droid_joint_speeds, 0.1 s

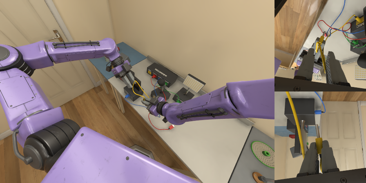R joints 144 -10 32 128 -48 44 -21, 399 96 214, 34 77 -54, -94 31 -14, 12. L joints 140 62 38 111 -7 -81 -52, 425 189 301, -20 -62 -76, 98 -19 -10, 27. Torso joints 823. Base. Camera 118 28 709, 54 22 -81, 38 -92 0

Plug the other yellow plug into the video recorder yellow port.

[0.12, 0.07, -0.06, -0.03, 0.06, 0.16, -0.43, 1.00, -0.11, 0.09, 0.24, 0.04, -0.22, 0.46, -0.60, 0.71, 0.000, 0.000, 0.000, 0.00]
